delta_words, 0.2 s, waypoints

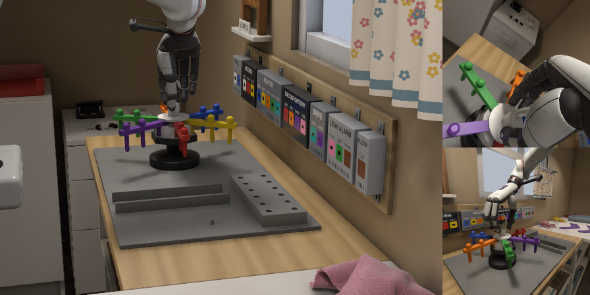R -130 405 1817, 0 100 0, -16 0 99, 40, tips 21 36 176, 30 97 178, 5 97 178, -18 98 172, -39 100 155. Base. Camera 583, 0 28 96, 100 0 0

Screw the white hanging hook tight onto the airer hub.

R up 20 near 1 ccw 9 open 1t499501500i500500500m500500500l500500500 B500501500
